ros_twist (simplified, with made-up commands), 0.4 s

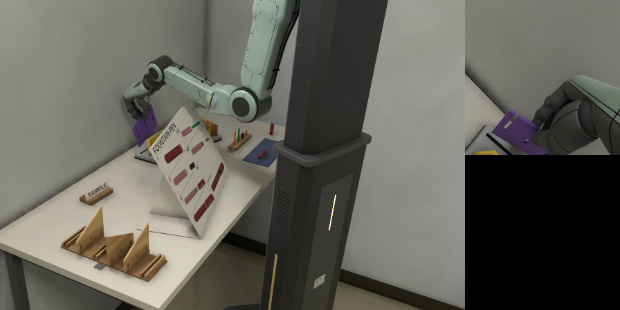R 620 85 164, 18 -33 -93, 92 39 4, 0, tips 19 46 148, 31 64 150, 8 65 149, -14 52 67. Base. Camera -762 905 817, 66 -61 -45, -65 -75 6

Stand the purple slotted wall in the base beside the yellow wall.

twist: {linear: {x: 0.009, y: -0.011, z: -0.039}, angular: {x: -0.01, y: -0.02, z: 0.00}}
gripper: {position: 0.000}
thumb: {thumb_x: 0.000, thumb_y: 0.000, thumb_z: 0.000}
index: {index_x: 0.000, index_y: 0.000, index_z: 0.000}
middle: {middle_x: 0.000, middle_y: 0.000, middle_z: 0.000}
ring: {ring_x: 0.000, ring_y: 0.000, ring_z: 0.000}
cmd_vel: {linear: {x: 0.000, y: 0.000}, angular: {z: 0.000}}
